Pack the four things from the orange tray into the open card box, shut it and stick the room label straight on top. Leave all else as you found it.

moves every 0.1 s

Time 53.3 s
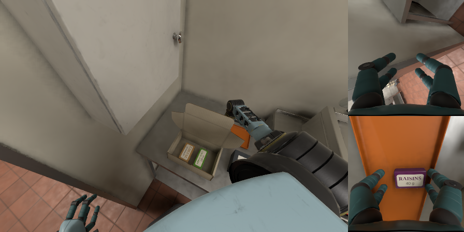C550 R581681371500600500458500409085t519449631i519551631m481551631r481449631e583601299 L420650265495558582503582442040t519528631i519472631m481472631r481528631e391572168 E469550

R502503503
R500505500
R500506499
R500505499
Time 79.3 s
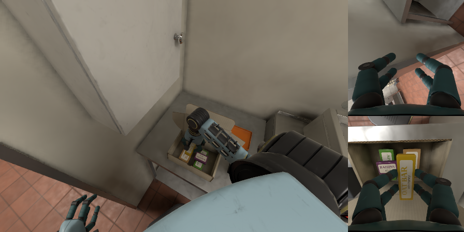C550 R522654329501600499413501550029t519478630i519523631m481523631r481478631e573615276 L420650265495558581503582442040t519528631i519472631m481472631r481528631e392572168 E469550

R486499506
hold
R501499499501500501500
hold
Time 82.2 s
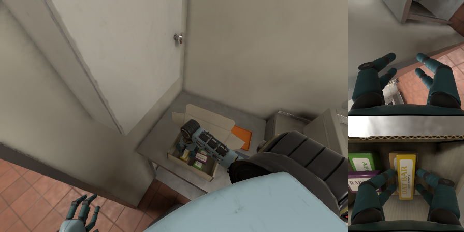C550 R518675331500600500413500549043t519470631i519530631m481530631r481471631e570616275 L420650266495558582503582442040t519528631i519472631m481472631r481528631e392572168 E469550

R501472500500499500500
R501461500500497500500
R501461499500493500500
R501470499500487500500
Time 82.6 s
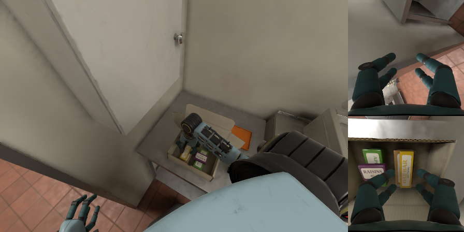C550 R518663331500600501410500545043t519470631i519530631m481530631r481471631e572616277 L420650266495558582503582442040t519528631i519472631m481472631r481528631e392572168 E469550

R501481499499482500500
R501490500499479500500
R501493500499477500500
R501494500500477500500
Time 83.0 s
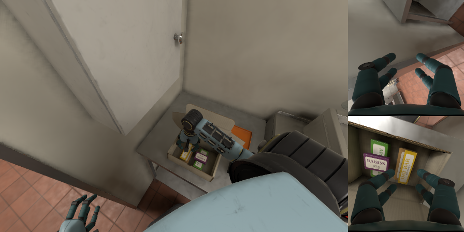C550 R518659331500600500402500521043t519470631i519530631m481530631r481471631e575614280 L420650265495558582503582442040t519528631i519472631m481472631r481528631e392572168 E469550

R501494499500477500500e507495509
R500494499500478500500e506495508
R501494499500478500500
R501494500500478500500
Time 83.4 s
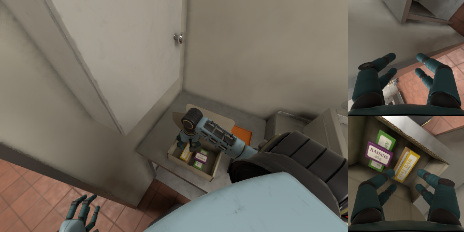C550 R518657331500600500400500494043t519470631i519530631m481530631r481471631e577612284 L420650266495558582503582442040t519528631i519472631m481472631r481528631e392572168 E469550

R501494500500478500500
R500494499499477500500
R501494499500478500500
R501494499500480500500
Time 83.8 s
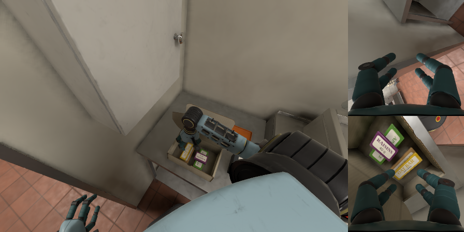C550 R518655331501600500405501468043t519470631i519530631m481530631r481471631e580609287 L420650265495558582503582442040t519528631i519472631m481472631r481528631e392572168 E469550

R501495499500484501500
R500497500499490501500
R501499500500495500500
hold
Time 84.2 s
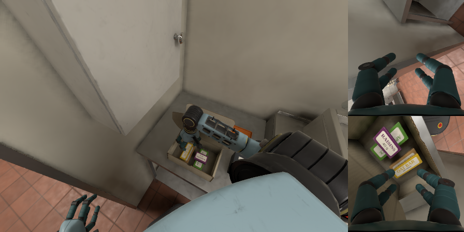C550 R518654331500600500410500456043t519470631i519530631m481530631r481471631e581607289 L420650265495558582503582442040t519528631i519472631m481472631r481528631e392572168 E469550

R501499499
hold
B500500499
B498501493
B495502483
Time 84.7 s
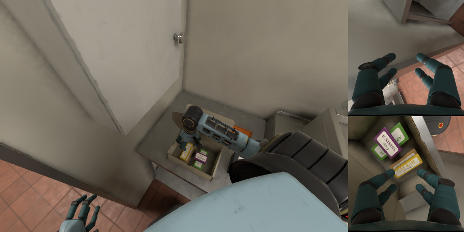C550 R518654331501600500410501456043t519470631i519530631m481530631r481471631e582607289 L420650265496558582503582442040t519528631i519472631m481472631r481528631e392572168 E469550

B491504469
B488506457
B485508445
B482509436
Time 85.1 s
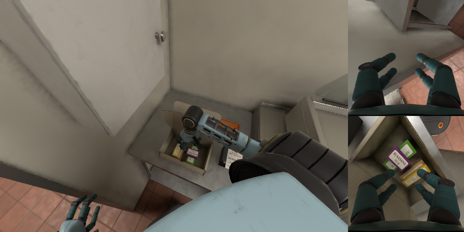C550 R518654331500600500410501456043t519470631i519530631m481530631r481471631e582607289 L420650265495558582503582442040t519528631i519472631m481472631r481528631e392572168 E469550

B480510429
B479511424
B479511420
B478511420
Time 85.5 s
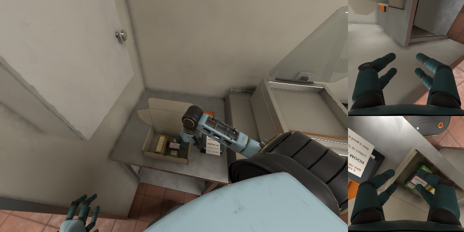C550 R518654331500600500410501456043t519470631i519530631m481530631r481471631e581607289 L420650265495558582503582442040t519528631i519472631m481472631r481528631e392572168 E469550

B479511422
B480511426
B481510431
B483508440
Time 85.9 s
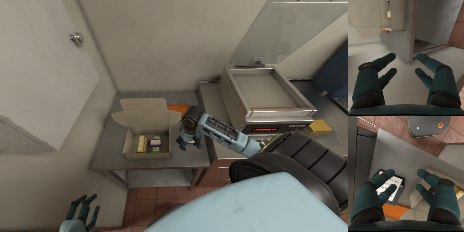C550 R518654331500600500410500456043t519470631i519530631m481530631r481471631e581607289 L420650266495558582503582442040t519528631i519472631m481472631r481528631e392572168 E469550

B486507450
B490505462
B493503475
B497501488
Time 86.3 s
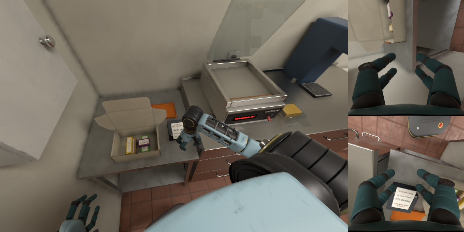C550 R518654331500600501410501456043t519470631i519530631m481530631r481471631e581607290 L420650266495558582503582442040t519528631i519472631m481472631r481528631e392572169 E469550

hold
hold
hold
hold
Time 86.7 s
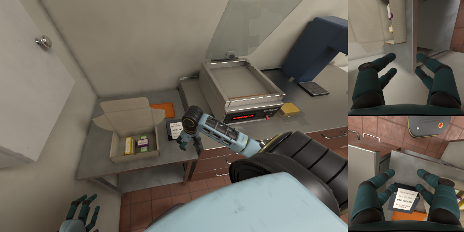C550 R518654331501600500410501456043t519470631i519530631m481530631r481471631e582607289 L420650265495558581503582442040t519528631i519472631m481472631r481528631e392572168 E469550

hold
hold
Le508505491
Le516509482
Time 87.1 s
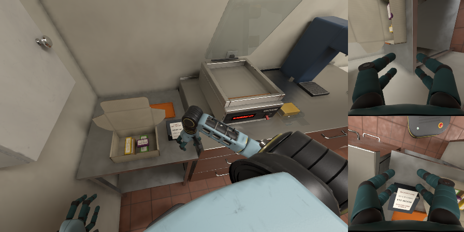C550 R518654331501600500410501456043t519470631i519530631m481530631r481471631e582607289 L420650266496558582503582442040t519528631i519472631m481472631r481528631e392572168 E469550

L501500499e525515477
Le529516475
Le533517475
Le534517477
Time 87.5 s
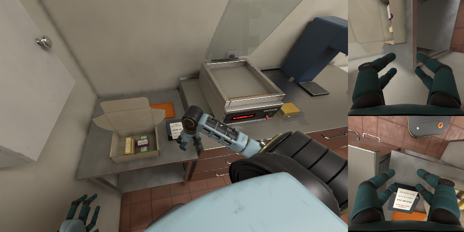C550 R518654331501600500410501456043t519470631i519530631m481530631r481471631e582607289 L420650266496558581503582442040t519528631i519472631m481472631r481528631e401578160 E469550

L500500499e535517480
Le532515483
Le524511489
hold
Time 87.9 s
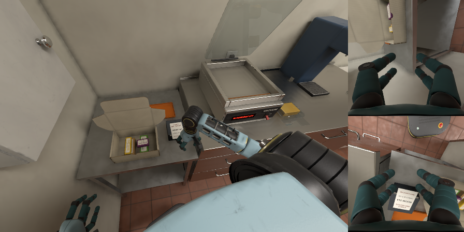C550 R518654331500600500410501456043t519470631i519530631m481530631r481471631e581607289 L420650266496558582503582442040t519528631i519472631m481472631r481528631e412583154 E469550

hold
hold
hold
Re504495506
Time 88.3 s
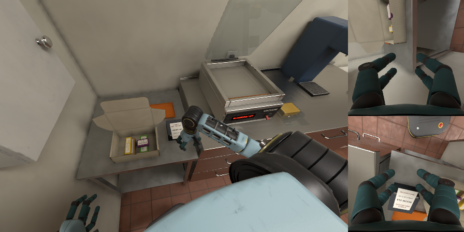C550 R518654331500600500410501456043t519470631i519530631m481530631r481471631e582607289 L420650266495558582503582443040t519528631i519472631m481472631r481528631e413583153 E469550

Re513483519
Re519469532
R500499500e520460538
Re516456539
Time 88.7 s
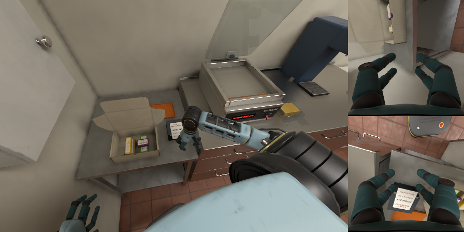C550 R518654331501600501410501456043t519470631i519530631m481530631r481471631e586599298 L420650266495558582503582443040t519528631i519472631m481472631r481528631e413583153 E469550

Re512457535
Re508460531
Re504462528
Re502465524
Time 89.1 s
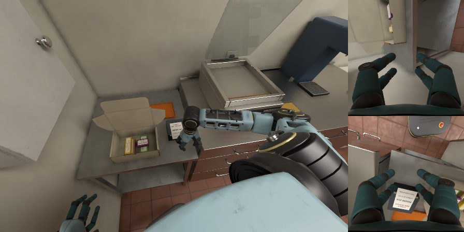C550 R518654331501600501410501456043t519470631i519530631m481530631r481471631e589585309 L420650266495558582503582443040t519528631i519472631m481472631r481528631e413583153 E469550

R502499500e499468521
Re498472517
hold
hold
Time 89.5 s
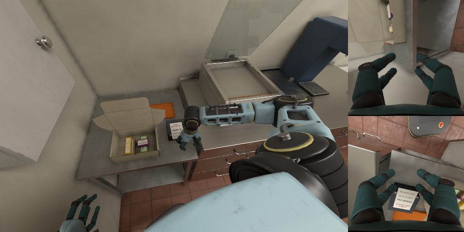C550 R518654331501600501410501456043t519470631i519530631m481530631r481471631e589576315 L420650265495558582503582443040t519528631i519472631m481472631r481528631e413583153 E469550

R501500499
hold
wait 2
R497497503502496499500t500504500i500495500m500495500r500504500e496499504 L497497512
R493494508505491498500 L493495527500499500500
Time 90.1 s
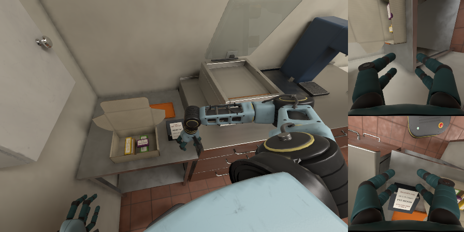C550 R518654331501600501410501456042t519471631i519529631m481529631r481471631e588575316 L420650266495558582503582443040t519528631i519472631m481472631r481528631e412584154 E469550

R489491514507486496500r500504500 L488492544500498500500
R487490519509482495500t500504500i500496500m500495500r500504500 L485491554500498500500
R486489520510481495500t500504500i500496500m500495500r500504500 L483490558500498500500
R486489520511480495500t500504500i500496500r500504500 L484489560500498500500
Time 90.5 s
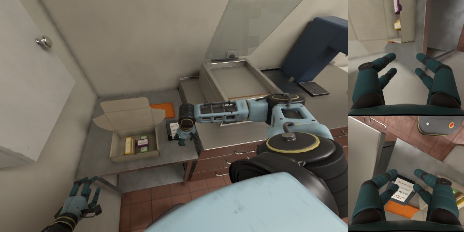C550 R514651337505599511421510440031t519476631i519524631m481523631r481476631e584577318 L415647283493557582505582443041t519528631i519472631m481472631r481528631e405592167 E469550

R486488520511480495500t500501500m500497499 L485488560500498500500
R487488520510480495500t500504499i500492498m500492498r500508498 L485488560500498500500
R487488520510480495500t500501500i500498500m500498500r500501500 L484488560500498500500
R487488520510480495500t500504500i500494499m500494499r500506499 L484489561500498500500
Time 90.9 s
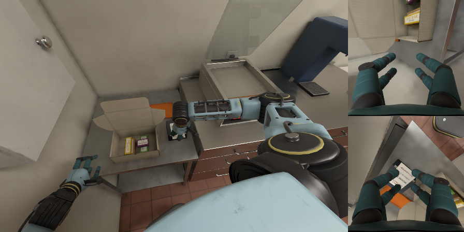C550 R509647345507597524438523425022t519480630i519518630m481517630r481482630e580578321 L410644304490557581506582443041t519528631i519472631m481472631r481528631e402601185 E469550

R487489520511480495500t500499501i500503501m500504501r500497501 L484489561500498500500
R487489520511480495500t500499501 L483489560500498499500
R487490519511480495500 L478489557500498499500
R488490520511481495500 L471490553500498500500
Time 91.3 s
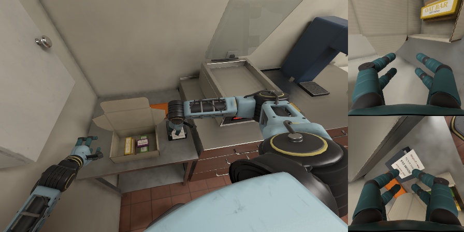C550 R505643352505593537460536416025t519479631i519520631m481520631r481480631e576577323 L403641325489558581508582443040t519528631i519472631m481472631r481528631e402604204 E469550

R489491520510481495500 L462492547500498500500
R490493522510480495500 L456494542
R491494523510480495500 L458496540
R492496524511480495500 L464497539501499500500
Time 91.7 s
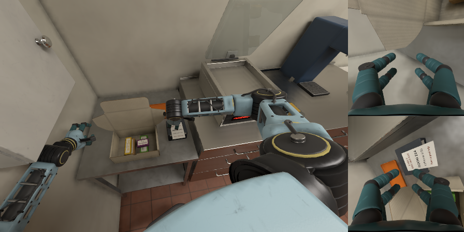C550 R501641360501588548483548414026t519479631i519521631m481521631r481479631e575577324 L390639341488558581509582443041t519528631i519472631m481472631r481528631e400600220 E469550

R493497525511480495500 L477497536
R494499525511480496500 L487497530
R496500522509482496500 L495498518
R497500518508486497500 L498499508
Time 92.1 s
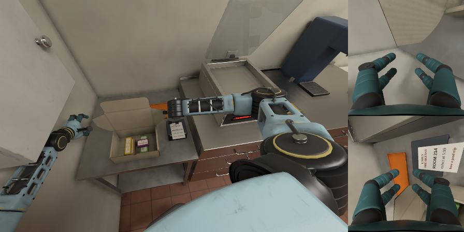C550 R498640369493581558506558419026t519479631i519521631m481521631r481479631e575576324 L383638353487557581509582443041t519528631i519472631m481472631r481528631e402596232 E469550

R498499511505491498500
hold
hold
hold
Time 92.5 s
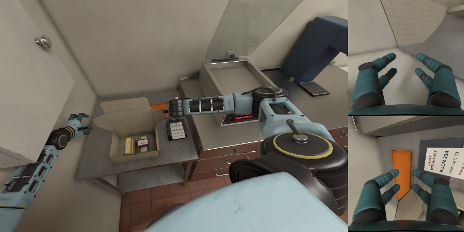C550 R498640373490579561513561422026t519479631i519521631m481521631r481479631e575575324 L383638353487557581509582443041t519528631i519472631m481472631r481528631e402596233 E469550

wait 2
L501499498
R500499498 L501499497
hold
R500499498
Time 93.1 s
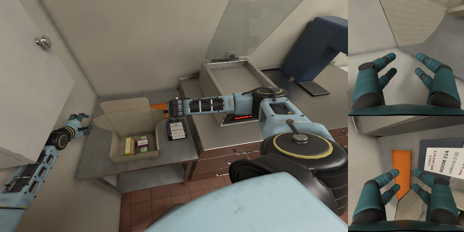C550 R498640372490579561513561422026t519479631i519521631m481521631r481479631e575575324 L383638353487557581509582443041t519528631i519472631m481472631r481528631e402596233 E469550

hold
hold
R492499497 L509499500
R483499496 L518499502
R473499494 L529499505
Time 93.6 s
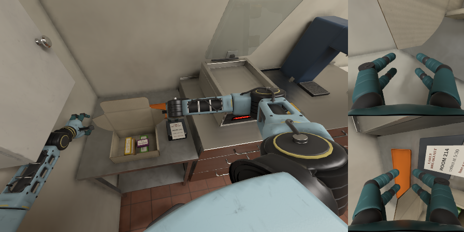C550 R495640372490579561513561422026t519479631i519521631m481521631r481479631e573576324 L385638353487557581509582443041t519528631i519472631m481472631r481528631e403597233 E469550

R468499494 L534498506
R465499493e467507508 L537498507
R466498493500501501500t500505500i500496500m500496500r500504500 L536499506500500499500t500494500i500506500m500506500r500494500
R475498493500505504500 L527499503501497494500t500497499i500505499m500505499r500495499
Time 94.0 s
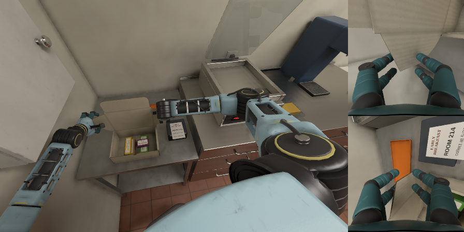C550 R484640370490579561513561422025t519480631i519520631m481521631r481479631e563579327 L397638356487557581509582443039t519527631i519472631m481472631r481528631e408600235 E469550

R486498493499510507500t500506500i500496500m500496500r500504500 L516499499502492489500t500487496i500520494m500520494r500480494
R495498494498513509500i500496500m500496500r500504500 L508498496503489484500t500495500i500501500m500505500r500495500
R499498494498514511500t500506497i500491497m500491497r500509497 L504498494504487482500t500498501i500497501m500503501r500497501
R501499494497515511500t500501499i500498500m500498500r500503500 L503498494504487481500t500496499i500508498m500506499r500495499
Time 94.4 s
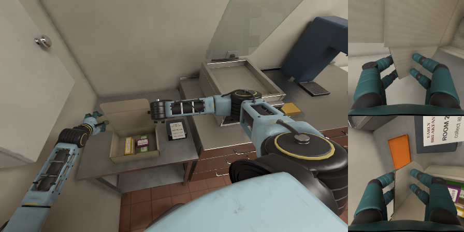C550 R480639368491579560496560420013t519486631i519515630m481515630r481485630e560580327 L402637355487557581529580448025t518520630i519479630m481481630r481518630e411603234 E469550

R501499494498515511500t500506498i500492497m500492497r500508497 L502499494504486481500t500484493i500528488m500526488r500476488e508507497
R501498495497515511500t500509497i500489495m500488495r500511495 L501499495504486481500t500474487i500541476m500539475r500463476
R500498494498515511500t500511496i500487494m500485493r500513494 L501499495504486481500t500479490i500529483m500533480r500470482
R500498495498515512500t500508497i500491496m500486494r500508496 L500499496505486481500t500487495i500517491m500521488r500479489
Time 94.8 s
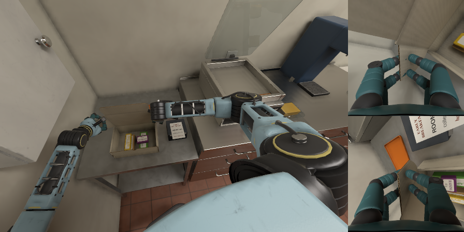C550 R480639367491580559474556421000t519490629i519506627m481512629r481495627e560582326 L402637354488557581554572457000t518511626i519495625m481493626r481508626e414606233 E469550

R500499494498515511500t500504499i500498500m500492497r500501500 L501499494505486482500r500480489
R500499493497516512500t500502500i500502502m500495499r500497502 L502498493505486482500t500487494i500517490m500522486r500478487
R499498491497518513500t500501500i500504502m500496499r500495502 L503498491505486481500t500486493i500516490r500479488
R498500490496519513500t500501500i500505502m500497499r500495502 L504499491506486481500i500515490r500481489
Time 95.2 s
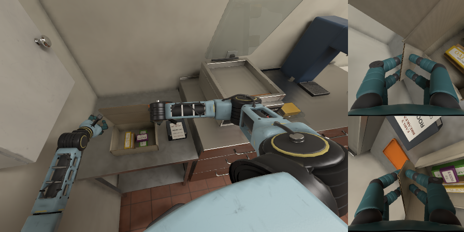C550 R480639365491581559453548426002t518489630i519507628m481514631r481493628e560584324 L403637352487557581574560470000t518513627i519496626m481491627r481506625e419609231 E469550

R497500489496519514500t500500501m500497499r500495502 L505499491506486481500t501485492i500516489m500525483
R496500489496519514500i500504501m500498499r500496502 L506500491506487480500t501484492i500517488m500527482r500480488
R496500489496519513500t500501500i500503501r500496501 L507500491506487480500m500527481
R495500489496520513500i500503501m500499499r500497501 L508500491507487480500t500484492i500518488m500528481
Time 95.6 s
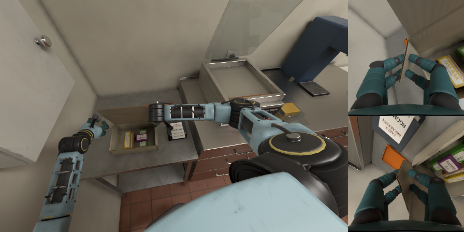C550 R479639361491582557430535438009t518486632i519511630m481515631r481488630e560587323 L405638349487556582590542486000t518511627i519496626m481491627r481504624e425613228 E469550

R494500489496520513500t500502499 L509500491507487481500r500482489
R493500489497520513500m500499500 L510500492507488482500m500527481r500482490
R492500490497519513500 L511501493506489482500t500486493m500527482r500483491
R490499490496519513500i500501500r500499500 L512501493506490483500i500517487m500526482
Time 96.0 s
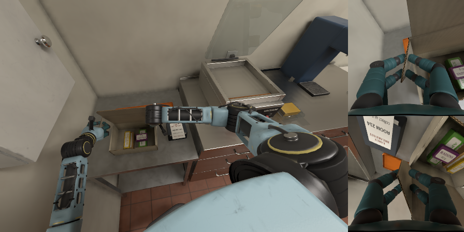C550 R477639358492583555413521455011t518486632i519513630m481515631r481487630e557591321 L408638347486554583597522502000t518510626i519496627m481492626r481504625e432616226 E469550

R490499491496519513500 L513501494506491484500t501488493m500525483r500484491
R488499492496520512500 L514501495506492486500t501489494i500516488m500524484r500484492
R488500493496520512500t500505498i500497499m500496498r500503499 L515502497505492488500t500487493i500519486m500526482r500482490
R487499494496520512500t500514494i500483493m500482492r500517493 L515502498505493488500t500487493i500522483m500528480r500479487
